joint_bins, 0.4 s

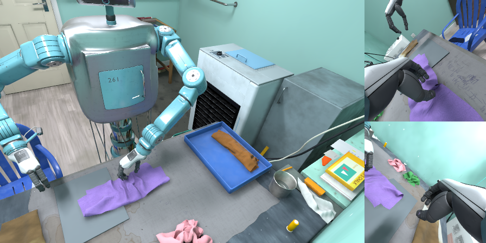R joints -44 53 26 125 55 -25 4, 365 -388 144, 32 14 -94, 93 16 34, 25, tips 15 27 124, 21 67 125, 4 67 125. L joints 82 4 -121 79 -85 21 163, 394 -93 45, 0 0 -100, -4 100 0, 35, tips 15 -22 125, 21 -72 125, 4 -72 126. Torso joints 377. Base. Camera 945 -253 814, -62 46 -64, 53 84 9

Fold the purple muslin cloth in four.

128 128 128 128 128 128 128 68 128 128 128 128 128 128 128 128 128 113 129 136 120 112 131 131 94 128 128 128 128 128 128 128 128 128 128 128 128 128
